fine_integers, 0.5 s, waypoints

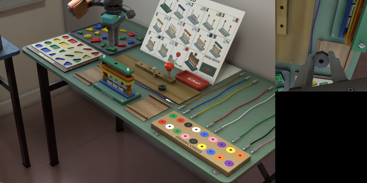R 746 141 143, -1 -1 -100, -90 -43 1, 28. Base. Camera -114 -1031 811, 55 65 -52, 77 -64 1
74579,14133,14315,26475,-16667,-36,2760,0,0,0

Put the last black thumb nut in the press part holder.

80414,17069,4638,22648,-21675,8,1467,-28,-1,1
